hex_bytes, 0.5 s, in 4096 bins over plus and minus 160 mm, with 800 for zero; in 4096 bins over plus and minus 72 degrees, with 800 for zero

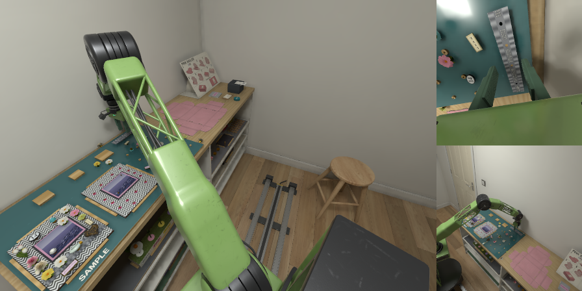R -542 614 897, 0 100 0, -91 0 42, 47. Base. Camera 671, 0 63 78, 100 0 0

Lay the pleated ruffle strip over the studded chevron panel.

79C8168418008018058C3800800800
